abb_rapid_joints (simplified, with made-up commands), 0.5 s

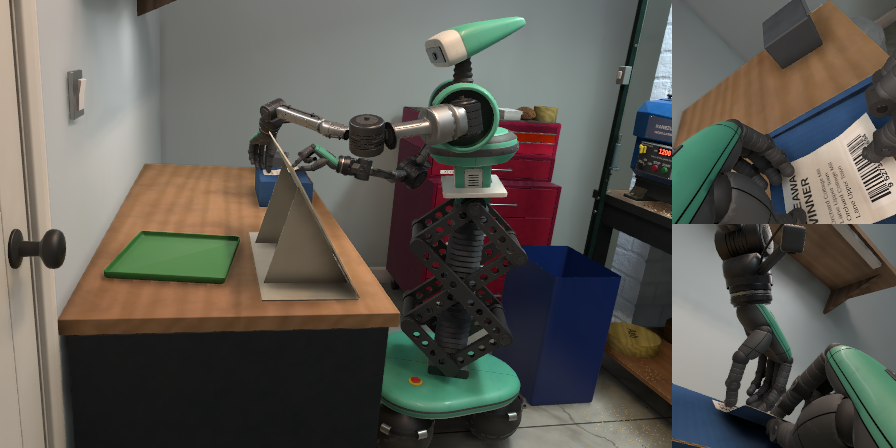R joints 31 12 -60 103 -63 -55 89, 546 81 945, 85 23 -48, 50 -6 86, 0, tips 15 37 124, 17 49 125, 7 44 66, -10 42 59, -22 41 54. L joints 83 32 -69 67 93 -65 -33, 634 111 934, 0 0 -100, -49 87 0, 30, tips 15 -24 124, 21 -69 126, 4 -69 125, -12 -70 122, -28 -72 109. Torso joints 237. Base. Camera 170 1885 1303, 12 -95 -28, -99 -15 8
T_ROB_R: MoveAbsJ [31.0,12.1,-60.0,103.1,-63.4,-54.6,88.6], v10, fine, tool0;
T_ROB_R: g_MoveTo 0.0;
T_ROB_R: Set_thumb [14.9,37.2,124.1];
T_ROB_R: Set_index [17.0,48.8,124.8];
T_ROB_R: Set_middle [6.6,44.1,66.1];
T_ROB_R: Set_ring [-9.6,41.6,59.4];
T_ROB_R: Set_little [-21.8,40.5,53.8];
T_ROB_L: MoveAbsJ [82.9,32.3,-69.0,66.8,92.7,-65.1,-32.9], v10, fine, tool0;
T_ROB_L: g_MoveTo 29.9;
T_ROB_L: Set_thumb [14.9,-24.4,124.3];
T_ROB_L: Set_index [20.9,-69.5,125.6];
T_ROB_L: Set_middle [4.0,-69.1,125.2];
T_ROB_L: Set_ring [-12.5,-70.1,121.6];
T_ROB_L: Set_little [-27.6,-71.8,108.9];
Set_torso [237.3];
Set_base [0.0,0.0,0.0];

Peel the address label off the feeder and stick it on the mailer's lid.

T_ROB_R: MoveAbsJ [32.6,11.3,-58.7,105.5,-51.2,-57.3,78.1], v20, fine, tool0;
T_ROB_R: Set_thumb [15.4,42.5,122.7];
T_ROB_R: Set_index [17.6,43.6,122.8];
T_ROB_R: Set_middle [6.6,44.1,66.9];
T_ROB_R: Set_ring [-9.7,41.8,60.1];
T_ROB_R: Set_little [-21.6,40.6,53.8];
T_ROB_L: MoveAbsJ [82.2,32.3,-69.2,66.9,92.4,-64.6,-33.0], v20, fine, tool0;
T_ROB_L: g_MoveTo 29.8;
T_ROB_L: Set_thumb [15.2,-24.0,124.3];
T_ROB_L: Set_index [21.1,-68.6,125.2];
T_ROB_L: Set_middle [4.0,-69.0,125.5];
T_ROB_L: Set_little [-27.7,-71.8,108.9];
Set_base [0.0,-0.1,0.0];
